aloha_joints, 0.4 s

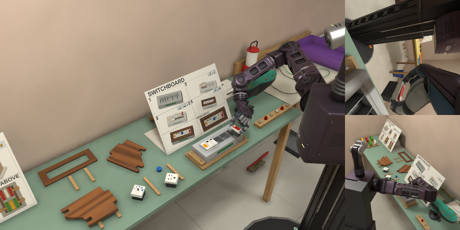R joints 50 92 -73 124 134 -56 -142, 306 -224 905, 44 44 -78, -71 71 0, 26, tips 12 13 104, 12 65 105, 5 38 53, -8 35 47, -18 35 42. Torso joints 641. Base. Camera 454 773 1713, 11 -79 -60, -99 -12 -2
[0.876, 1.613, -1.282, 2.157, 2.339, -0.974, -2.486, 0.33, 0.012, 0.013, 0.104, 0.012, 0.065, 0.105, 0.005, 0.038, 0.053, -0.008, 0.035, 0.047, -0.018, 0.035, 0.042, 0.641, 0.000, 0.000, 0.000]

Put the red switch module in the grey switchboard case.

[0.863, 1.612, -1.291, 2.045, 2.397, -1.035, -2.594, 0.14, 0.014, 0.025, 0.102, 0.014, 0.053, 0.103, 0.005, 0.038, 0.053, -0.008, 0.035, 0.047, -0.018, 0.035, 0.042, 0.641, 0.000, 0.000, 0.000]
